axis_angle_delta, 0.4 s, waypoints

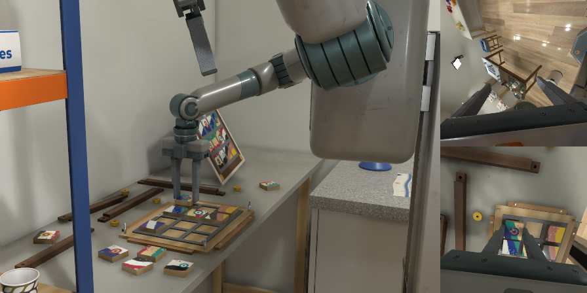R 521 -394 45, 0 0 -100, -99 15 0, 49. L 273 261 519, -41 65 -64, -1 -70 -71, 128. Base. Camera 35 999 539, 26 -94 -23, -96 -27 1

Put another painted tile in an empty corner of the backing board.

right position: 0.0 0.0 -1.3; gripper: 3.9
left position: 0.0 0.0 0.0
base: 0.0 0.0 0.0
